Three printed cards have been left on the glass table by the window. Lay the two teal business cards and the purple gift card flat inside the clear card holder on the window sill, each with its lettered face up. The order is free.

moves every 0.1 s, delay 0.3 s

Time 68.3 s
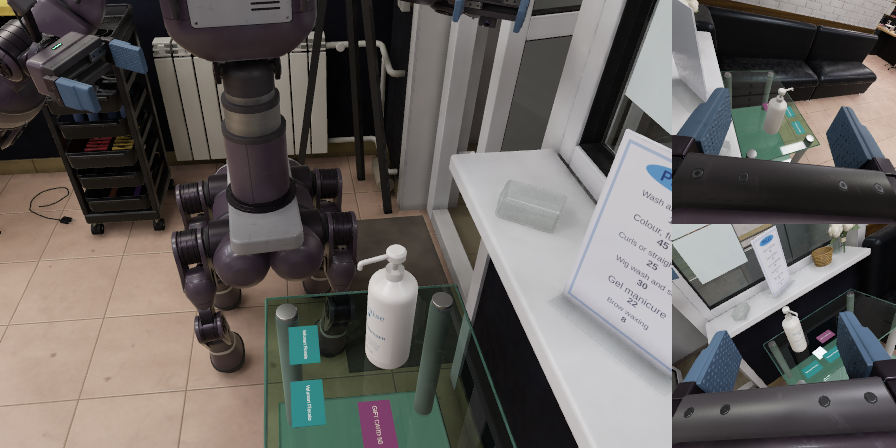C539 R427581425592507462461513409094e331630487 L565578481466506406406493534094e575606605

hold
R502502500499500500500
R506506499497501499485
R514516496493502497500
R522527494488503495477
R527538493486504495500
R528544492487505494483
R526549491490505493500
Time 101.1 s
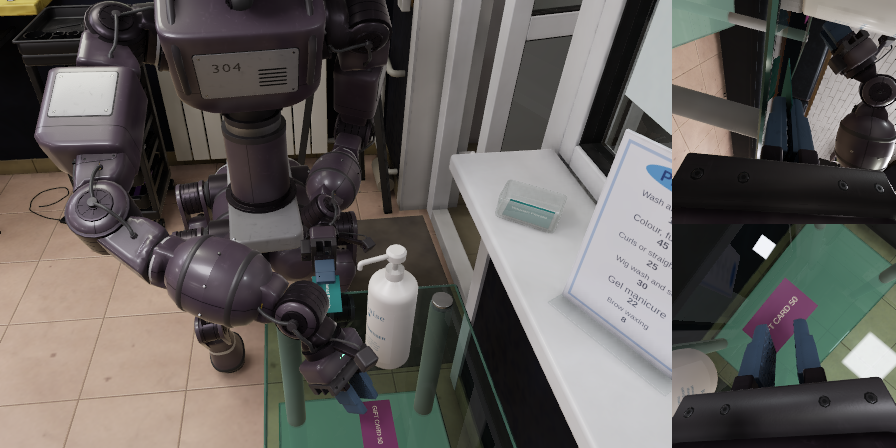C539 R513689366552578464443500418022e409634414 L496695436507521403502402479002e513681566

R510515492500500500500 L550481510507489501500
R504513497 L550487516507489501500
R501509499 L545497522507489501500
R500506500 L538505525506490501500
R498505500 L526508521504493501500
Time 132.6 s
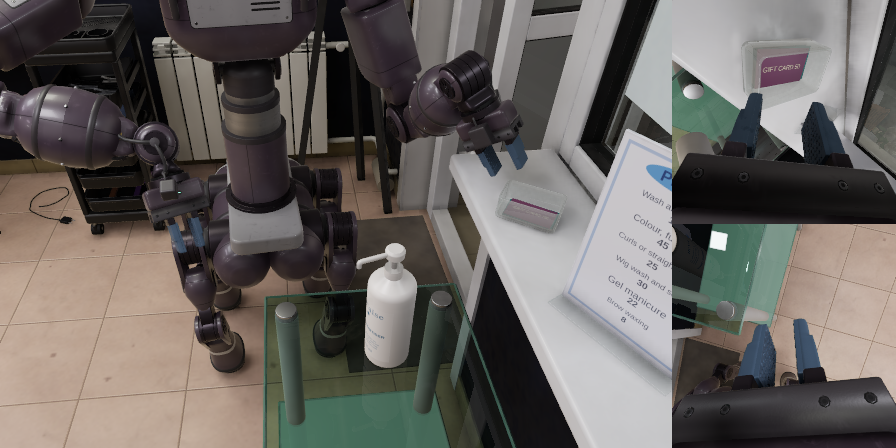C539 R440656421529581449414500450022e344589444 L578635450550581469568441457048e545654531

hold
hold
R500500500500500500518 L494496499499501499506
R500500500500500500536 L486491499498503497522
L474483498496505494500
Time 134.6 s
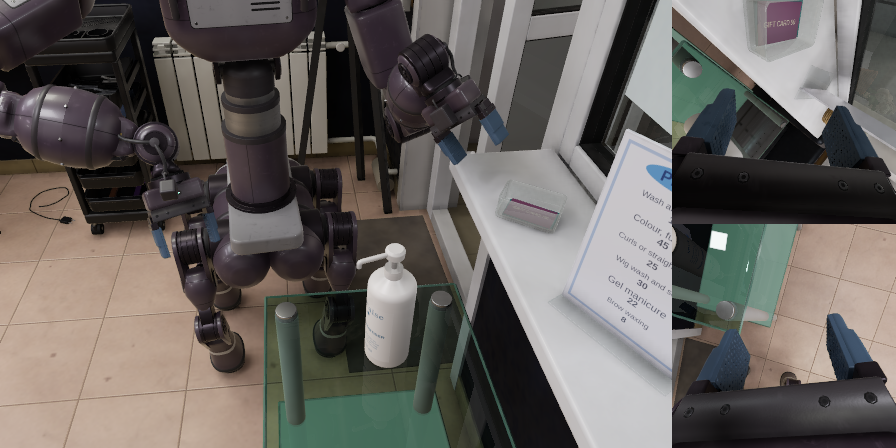C539 R440656421529581450414500450076e344589444 L564625450556570456555429456085e544654531

hold
hold
hold
hold
hold
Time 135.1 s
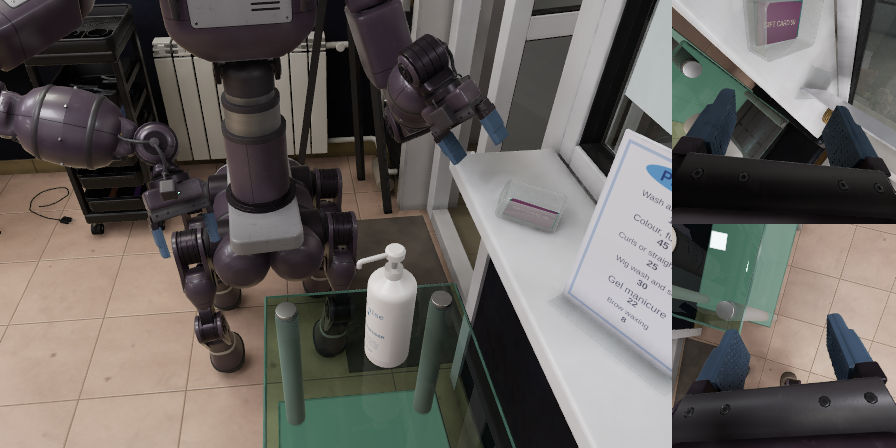C539 R440656421529581450414500450076e344589444 L564625450556570457555429456085e544654531

hold
hold
hold
hold
hold
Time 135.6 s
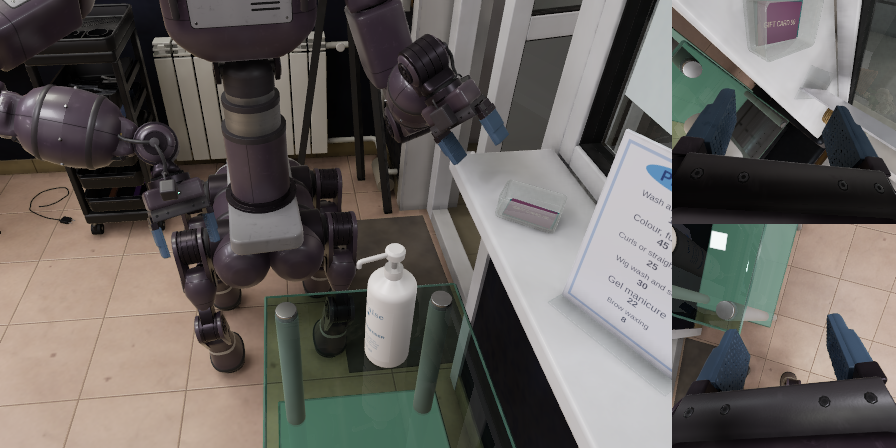C539 R440656421529581450414500450076e344589444 L564625450556570457555429456085e544654531

done
